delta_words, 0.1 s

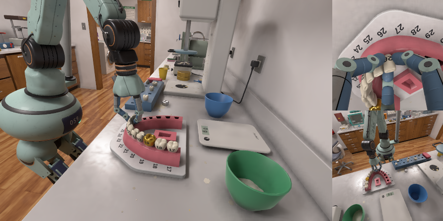R -91 265 475, 10 99 0, 98 -10 18, 11, tips 0 -12 145, 12 8 145, -12 7 145. Base. Camera 326, 3 43 90, 100 -7 0

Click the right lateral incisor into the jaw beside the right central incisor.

R right 0 tipaway 0 close 11t500514493i481488488m519490489
